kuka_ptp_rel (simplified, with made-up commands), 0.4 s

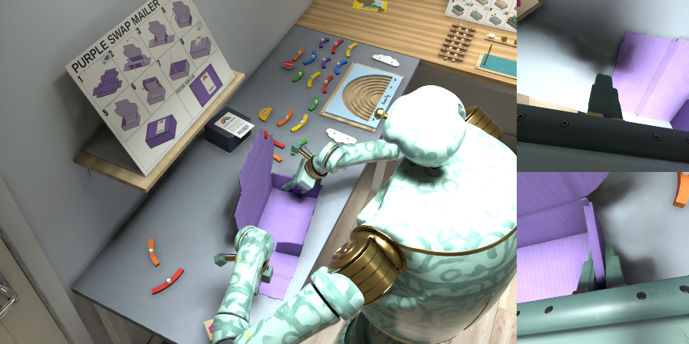R joints 35 33 -56 111 41 -80 63, 493 -107 31, 57 23 -79, 37 -93 0, 9. L joints 41 57 -60 129 92 -112 122, 332 244 47, 1 1 -100, 36 -93 0, 0. Torso joints 336. Base. Camera -126 763 1272, 43 -51 -74, -77 -64 -1

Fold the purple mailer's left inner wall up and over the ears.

R: PTP_REL {A1 -0.08, A2 -0.07, A3 -0.08, A4 -0.21, A5 -0.18, A6 0.22, A7 -0.07}
R: GRIP(6.4)
L: PTP_REL {A1 -4.40, A2 -1.22, A3 1.17, A4 -1.69, A5 -4.36, A6 1.89, A7 -0.07}
SET_torso({t1 1.2})
